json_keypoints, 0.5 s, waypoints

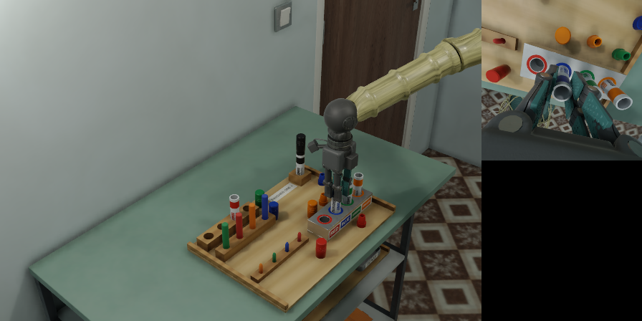R 700 -177 122, -1 -1 -100, -4 -100 1, 22. Camera 42 979 1105, 54 -63 -56, -77 -64 -3
{"arm": {"points": [700.4, -175.7, 241.7, 700.5, -155.5, 121.5, 698.6, -197.7, 121.9]}}

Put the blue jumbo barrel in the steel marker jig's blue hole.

{"arm": {"points": [701.4, -176.7, 223.5, 700.9, -157.7, 103.5, 699.1, -195.3, 103.5]}}
